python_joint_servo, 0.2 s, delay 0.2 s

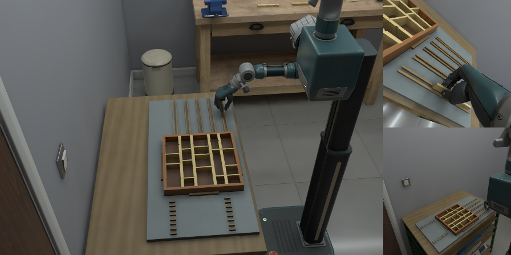R joints -30 25 16 117 31 -53 -3, 349 -320 881, 1 0 -100, 100 0 1, 1, tips 14 38 124, 24 53 126, 5 54 125, -10 40 62, -21 40 56. Torso joints 864. Base. Camera 574 1251 2147, -3 -75 -66, -100 6 -2
arm.servo_j([-0.529, 0.437, 0.278, 2.039, 0.540, -0.925, -0.045])
arm.gripper.move(0.001)
arm.move_thumb(0.014, 0.038, 0.124)
arm.move_index(0.024, 0.053, 0.126)
arm.move_middle(0.005, 0.054, 0.125)
arm.move_ring(-0.010, 0.040, 0.062)
arm.move_little(-0.021, 0.040, 0.056)
torso.move(0.864)
base.move(0.000, 0.000, 0.000)

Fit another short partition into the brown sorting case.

arm.servo_j([-0.313, 0.598, 0.114, 2.064, 0.656, -1.127, -0.106])
arm.gripper.move(0.000)
arm.move_thumb(0.017, 0.055, 0.118)
arm.move_index(0.022, 0.043, 0.122)
arm.move_middle(0.005, 0.047, 0.122)
arm.move_ring(-0.010, 0.040, 0.059)
arm.move_little(-0.021, 0.040, 0.052)
